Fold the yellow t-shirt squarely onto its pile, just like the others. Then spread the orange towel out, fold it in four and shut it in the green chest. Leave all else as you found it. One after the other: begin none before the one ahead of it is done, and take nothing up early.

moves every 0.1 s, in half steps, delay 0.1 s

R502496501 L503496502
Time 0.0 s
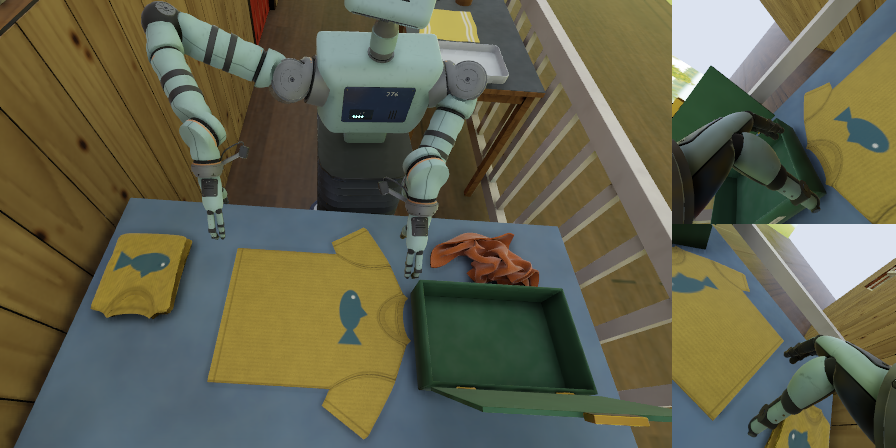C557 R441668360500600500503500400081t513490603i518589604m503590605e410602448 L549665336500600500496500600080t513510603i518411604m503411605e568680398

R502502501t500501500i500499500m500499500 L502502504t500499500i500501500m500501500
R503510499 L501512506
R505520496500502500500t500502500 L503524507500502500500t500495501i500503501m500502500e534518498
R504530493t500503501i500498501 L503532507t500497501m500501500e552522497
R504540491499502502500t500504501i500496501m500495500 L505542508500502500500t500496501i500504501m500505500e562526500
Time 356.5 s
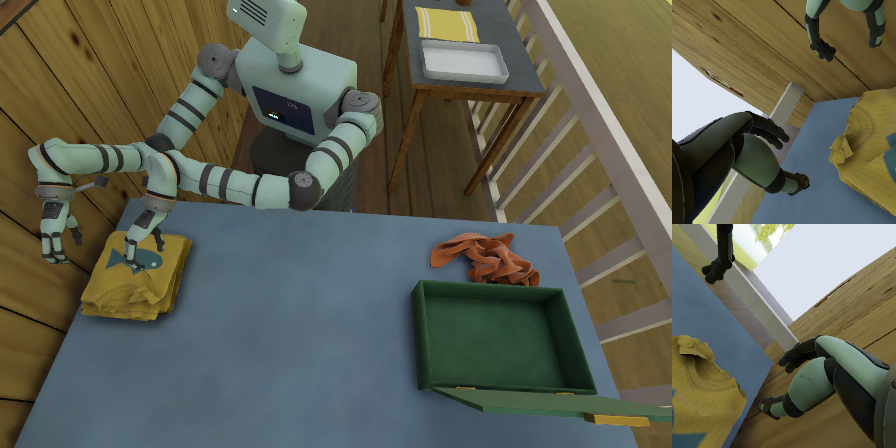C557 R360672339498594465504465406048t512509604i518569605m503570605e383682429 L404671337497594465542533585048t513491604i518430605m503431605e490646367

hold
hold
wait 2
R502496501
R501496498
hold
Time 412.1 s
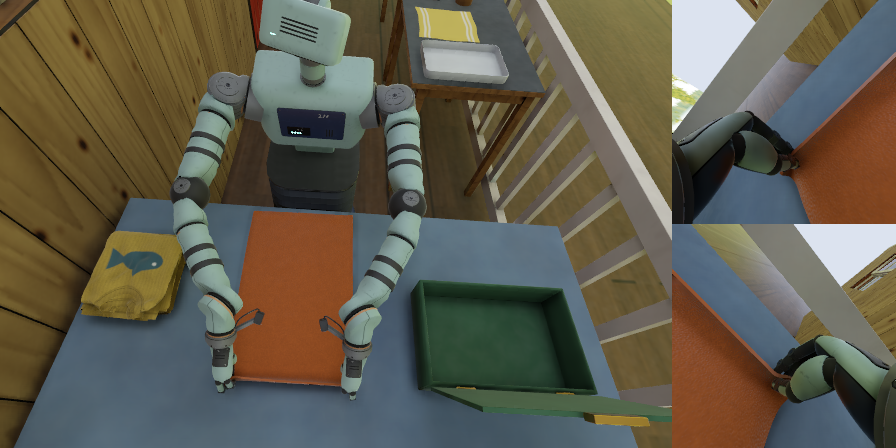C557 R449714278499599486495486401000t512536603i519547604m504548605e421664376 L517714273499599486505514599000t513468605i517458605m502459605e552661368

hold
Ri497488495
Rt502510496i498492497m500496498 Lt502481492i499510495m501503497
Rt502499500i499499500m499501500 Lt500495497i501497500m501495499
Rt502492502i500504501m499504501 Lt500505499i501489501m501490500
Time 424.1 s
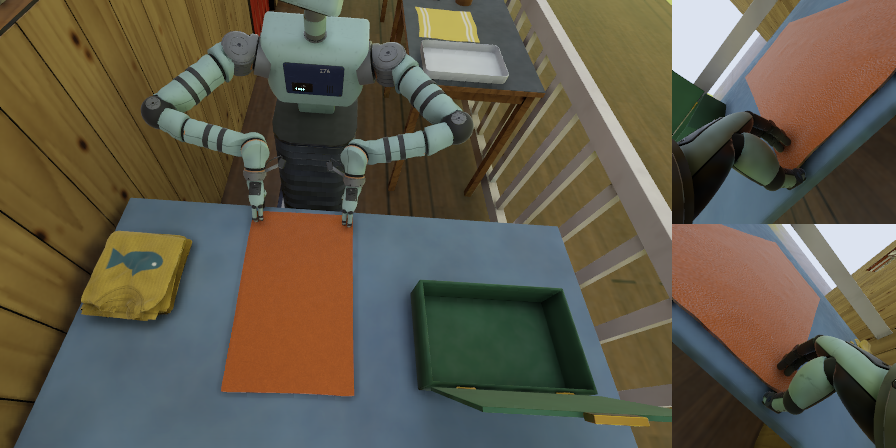C557 R453718399500600500495500400031t513518604i517562605m503563605e384662446 L520718396500600500506500600031t513482604i518438605m503437605e593654431

Rt500499500i501500500m500501500 Lt500501500i500500501m500500501
Rt500504499i500496499m500499500 Lt500494499i500504499m500502500
Rt499497501i500500501 Lt499502501i500500501
Rt500501500i500499500 Lt500496500i500503500m500502500
R499502502t501509498i500494499m500497500 L499500502t501489497i500508498m500505499
Rt500499501i500500501m500499501 Lt501483495i499512497m500507499
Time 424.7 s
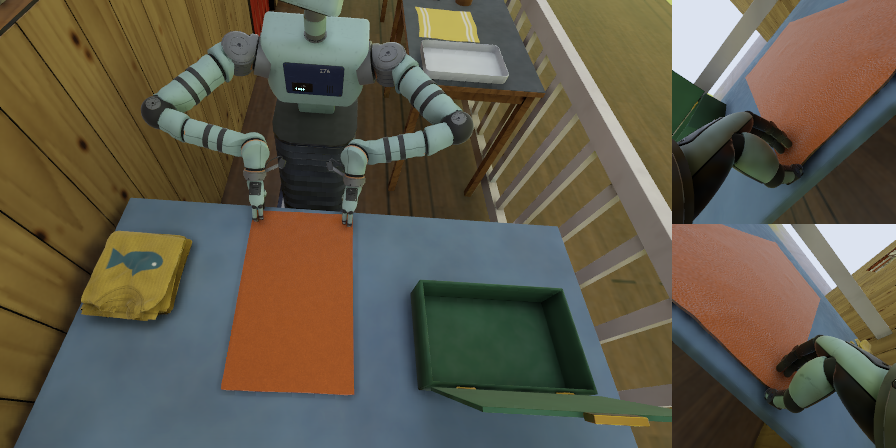C557 R453718399500600500495500400027t513521604i517559605m503562604e384662446 L520718396500600500506500600025t513478604i518441605m504439605e593654431

R501502503t500498501i500499501m500497501 L501502503t501484495i499512497m500507499
Rt500500501i500498500m500500501 L501500503t501492497i500507498
Rt501512497i500492498m500496499 Lt500499500i500503499
Rt501519494i500488496m500494498 Lt500502501i500501500m500500501
Rt501518493i500488496m500494498 Lt499503502i500500501
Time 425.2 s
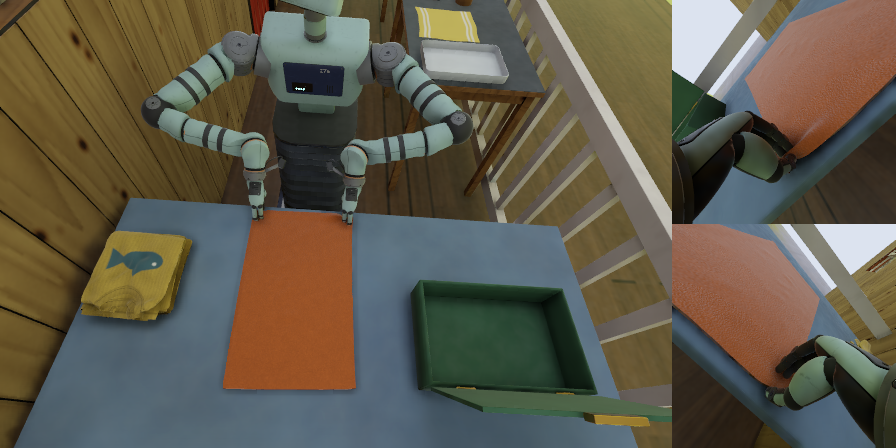C557 R453718399500600500495500400023t513523604i517557605m503559605e384662446 L520718396500600500506500600003t514465601i517450603m504447604e593654431

Rt501512495i500491497m500496499 L502500501t499506502i500498501m500499501
Rt501510496i500491497m500497500 Lt499509503i500495502m500499501
Lt499509503m500498502
Rt501510497m500497500 Lt500502501i500498501m500498501
Ri499490497 Lt501489497i500505499m500502500
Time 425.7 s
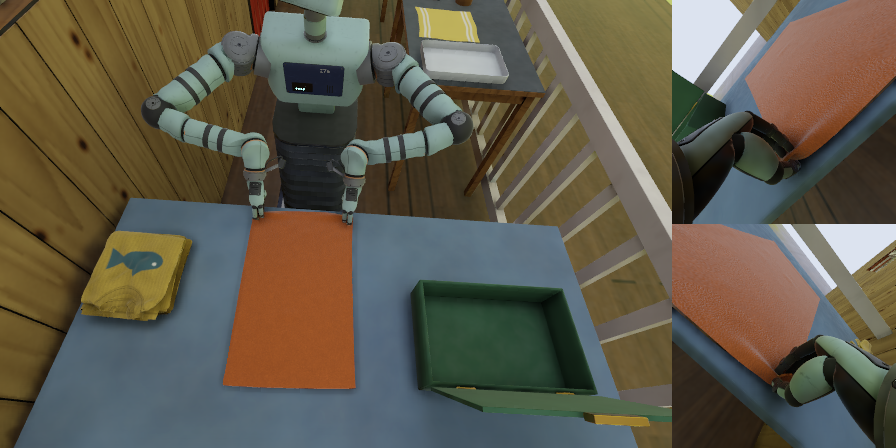C557 R453718399500600500495500400005t514535601i518551604m503554603e384662446 L520718396500600500506500600013t513474604i517449605m504447604e593654431

R499504502t501510496m500496499 Lt500497500i500500501m500501501
Rt501511496i499488497 L499502502t500497499i501500500m500500501
R499502502m500496499 Lt501492498i500504499m500502500
Lt502483493i500510496m500505498
Rt501512495i500488496m500495499 L499500502t502482493i499511496m500506498
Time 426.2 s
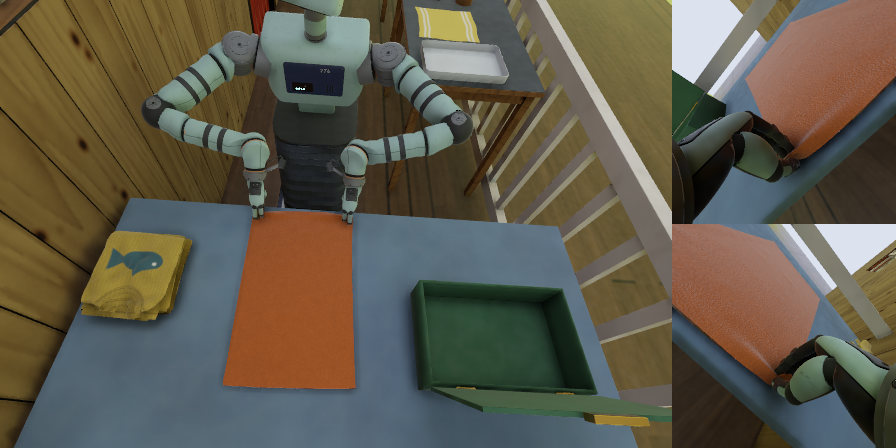C557 R454718399500600500495500400003t514536602i517551605m503552603e384662446 L520718396500600499506501600007t513469603i518450604m504448605e593655431

R498502503
Ri500487495
Rt501513495 L501500503i499511496
Lt502485493m500505498
Rm501495499
Li500512495
hold
Rt500514494
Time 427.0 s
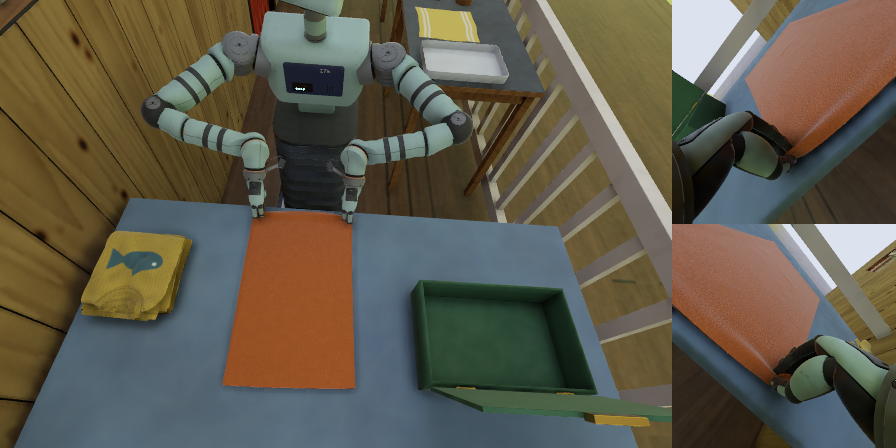C557 R453718399500600500495500400003t515536602i519551605m504551604e384662446 L520718396500600500506500600001t512465602i517451604m503450604e593655431

hold
Ri498486495
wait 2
R501496503 L499494502
R500490504m500495498 L499486502
R498480503 L501476503501498498500
R500468504m500494498 L501466503
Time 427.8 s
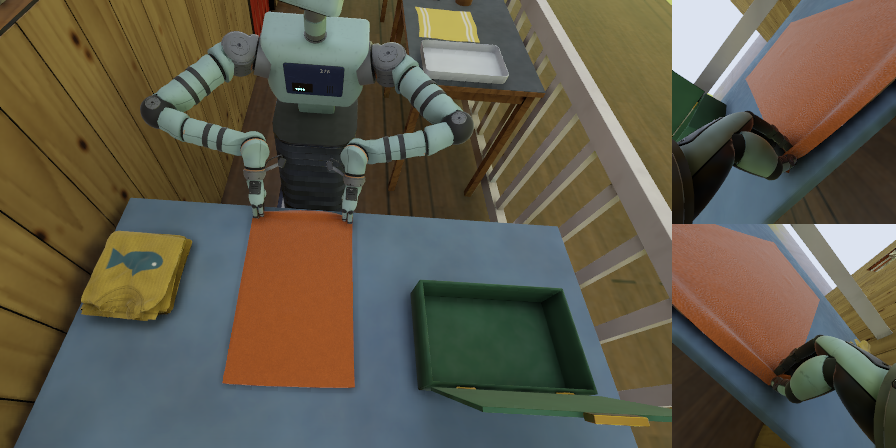C557 R453717399500600500495500400002t514536602i517550605m504551604e384662445 L520717396500600500505500600001t512465602i517451604m503450604e593654431

R500458507 L500458504
R500454507i500486495 L501454506
R500454507 L501452506
R500452507t501515494 L500452507
R500452507t501515493i499486494 L500452507
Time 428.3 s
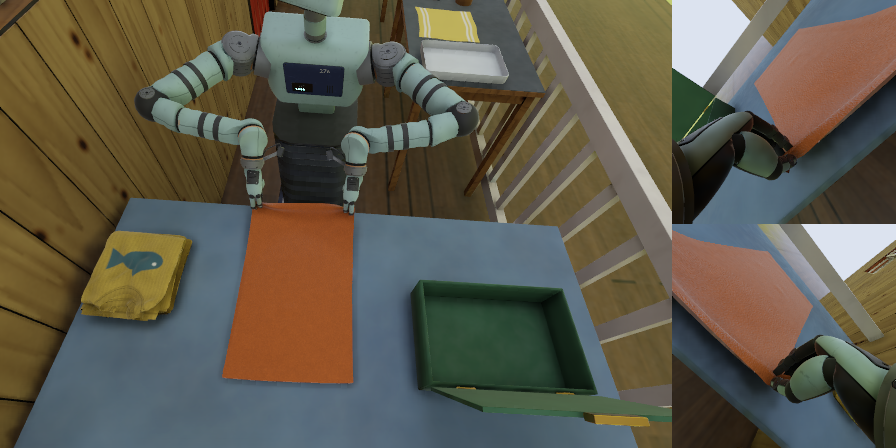C557 R453706400500600500495500400002t514536602i518550605m504550605e383655445 L520705397500600500505500600001t512465602i517451604m503450604e594647431

R501452510 L499452509
R501452510i499485494m500494497 L500452512
R501452510 L501452510
R502454511 L501454510
R501454510t501516493 L500454512
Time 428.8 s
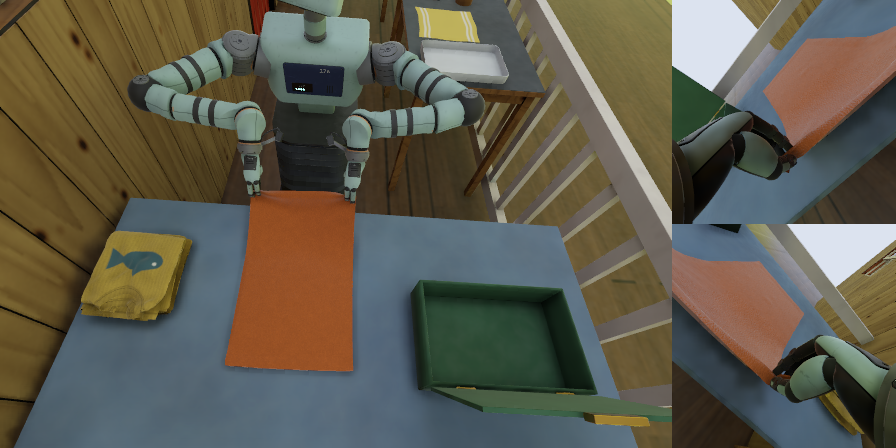C557 R454693402500600500495500400002t515536603i519550605m504550605e382647446 L520693399500600500505500600001t512465602i517451604m503450604e595639433

R501452510 L501452510
R501452510 L501452510
R501452510 L501452510
R500452507 L500452507
R500452507 L500452507
